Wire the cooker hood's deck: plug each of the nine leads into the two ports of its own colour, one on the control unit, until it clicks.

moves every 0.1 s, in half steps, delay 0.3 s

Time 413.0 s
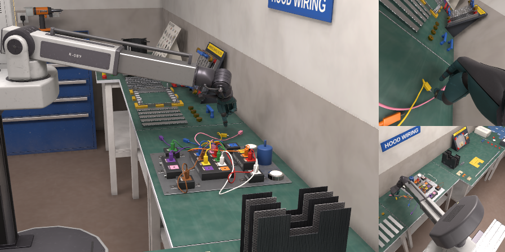C520 R537655706517599499505500600008t516529621i516567623m506536586r491531578l482532570e506599680

R498494504505554514500
R498496504507554514500
R498496504508554512500
R498498502508554512500
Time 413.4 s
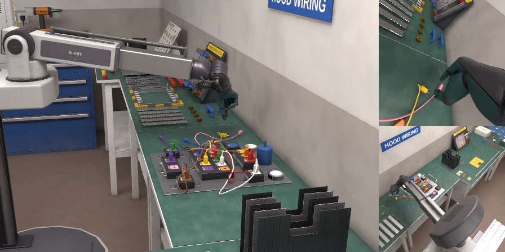C520 R536651707508600497534500594011t515527621i515568623m506537587r491532578l481532571e501597682

R496500502510556512500
R494500502512556510500
R494500502512554510500
R494500502512554508500
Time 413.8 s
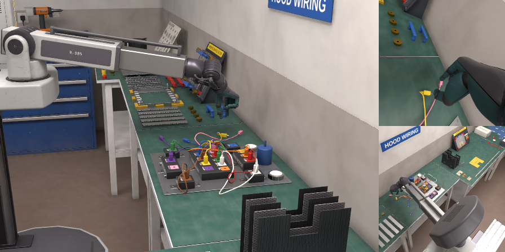C520 R535650708498600502569500573011t515527621i515568623m506537587r491531578l481532571e494596684

R494502504514556505500
R494502502514556505500
R494502502514556503500
R494502502516556501500
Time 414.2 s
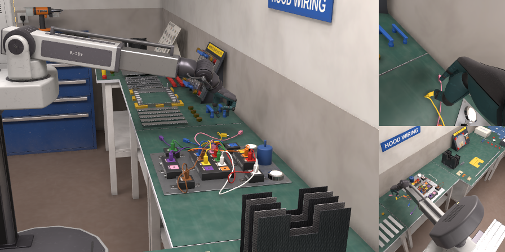C520 R534650709495599513592500539011t515527621i515568623m506537587r491531578l481532571e486597688

R492502502516554499500
R492502502516554499500
R492504502514556497500
R492506504514556495500
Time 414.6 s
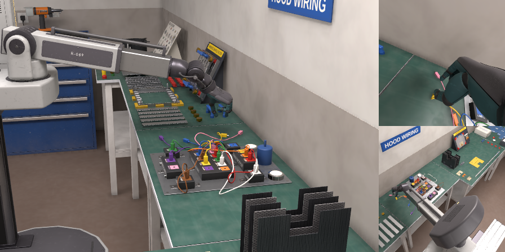C520 R533651710500597526600500498011t515527621i515568623m506537587r491531578l481532571e479599693

R492504504514556493500
R492504504514556493500
R492506504514556491500
R492508504512556490500
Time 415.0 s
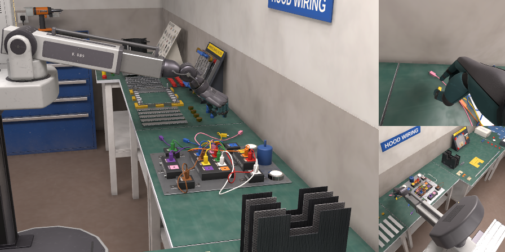C520 R531652711515593533591500459011t515527621i515568623m506537587r491531578l481532571e471601701

R492508504510556488500
R492508504510556488500
R492508504510556488500
R494510504508556488500
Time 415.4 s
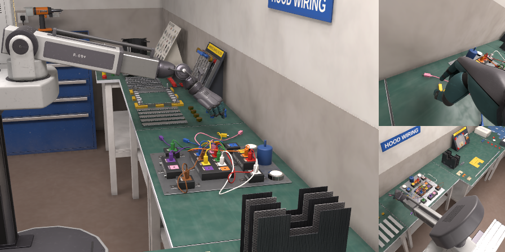C520 R530653712535588531567500426011t515527621i515568623m506537587r491531578l481532571e467604711

R494512504505556486500
R496516504503556486500
R498520502501550486500
R500526498502542490500
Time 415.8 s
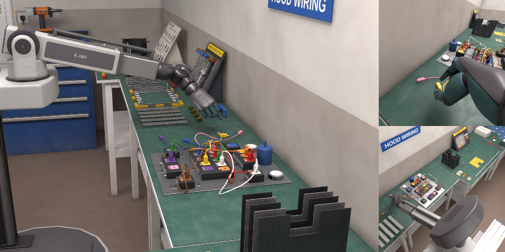C520 R529654713552583520537500407011t515527621i515568623m506537587r491531578l481532571e466607720

R502528494502526494500
R504524494
R502514494
R502506496
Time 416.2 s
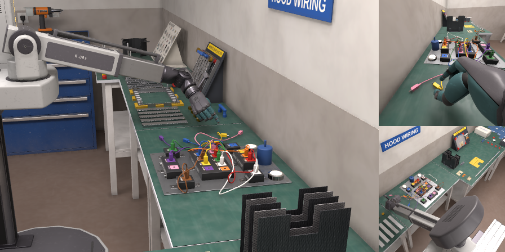C520 R528658712564577499498500400011t515527621i515568623m506537587r491531578l481532571e471615732

hold
hold
hold
hold
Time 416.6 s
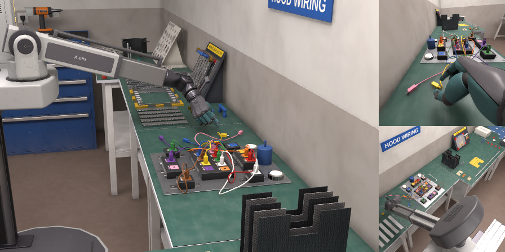C520 R529661712565576498497500400011t515527621i515568623m506537587r491531578l481532571e472617732

hold
R502496506500516500500
R504492512500532500500
R506504512500534502500
R506516510500528502500
R504514504500516500500
hold
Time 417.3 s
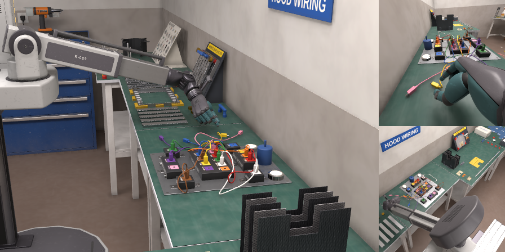C520 R529660713564576491485500401011t515527621i515568623m506537587r491531578l481532571e476616736

R500500498
hold
hold
hold
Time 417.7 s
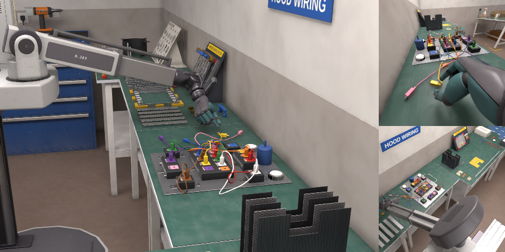C520 R529662714562576482473500404011t515527621i515568623m506537587r491531578l481532571e481619740

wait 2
R519514481t500503500i500499500
R537526465t500502500
R535530467t501507498i501494499m500499498r500499498l501500498
R521528477t500501500i500499500m500499500r500500499l501500500
R509524486t500501500
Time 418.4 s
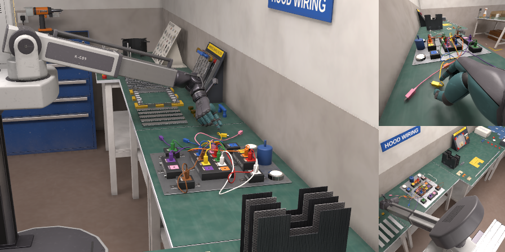C520 R533665710562576482473500404009t515528621i515568623m506537587r491531578l481532571e485621737

R504518492t501505499i501495499m500499498r500500498l501500499
R498510498t500499501i500501500m500501501r499500500l500500501
R492504500t500500501i500499500m500501501r499500500l500500501
R490500500t500505499i500495499m500500498r500499498l501500499
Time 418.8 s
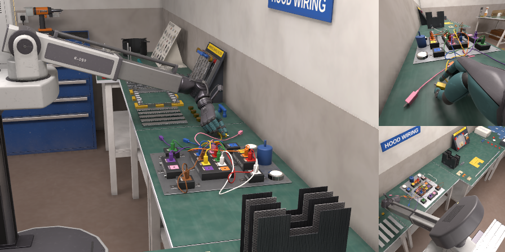C520 R536670707562576482473500404004t515531621i515565623m506536586r491531578l482532570e487626735

R490500502t500498500i500502500m500500501r501500500l501500501
R494504500i500502500m500500501
R500506498
R502506498t499497501
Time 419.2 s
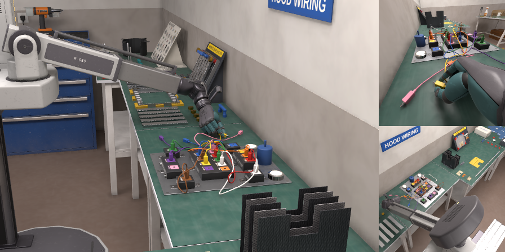C520 R534671707562576482473500404000t516534621i516562622m506536585r491531577l482532569e485626735

hold
Ri499504500
Ri499501500
Rt498498501
R502502498i500502501
R502500500i500501501
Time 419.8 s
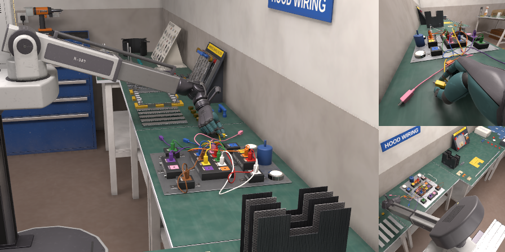C520 R533671707562576482473500404005t517532621i515566622m506536587r492531578l482532571e485626735

Rt499499500
Rt500507498i501494499m500500499r499500498l500500499
Rt499498501i500499500m500501500r499500500l500501500
Rm500501500
R502500498m500500501
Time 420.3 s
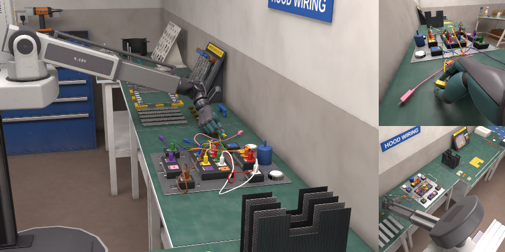C520 R534671707562576482473500404005t516531621i515567623m506536587r492531578l482532571e485626735

Rt498495501
Rt498495501m500499500
R498502498500504500500
R492502500500508500500t498495501
